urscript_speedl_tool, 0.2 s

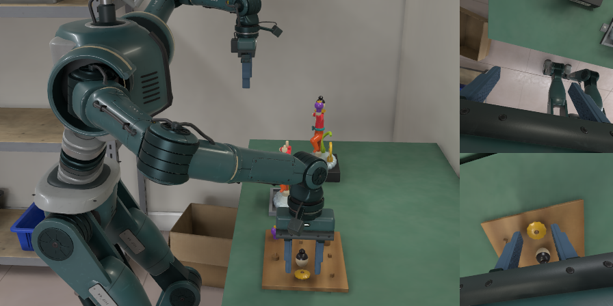R 138 665 1055, -1 100 0, -100 -1 9, 46. L 44 451 1711, 0 100 0, -8 0 -100, 110. Base. Camera 702, 0 37 93, 100 1 0

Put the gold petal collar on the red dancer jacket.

speedl(in_tool([-0.001, 0.001, 0.036, 0.00, 0.00, 0.00]), a=5) # right
rq_move(148) # right
speedl(in_tool([0.000, 0.000, 0.000, 0.00, 0.00, 0.00]), a=5) # left
rq_move(0) # left
set_base([0.000, 0.000, 0.00])
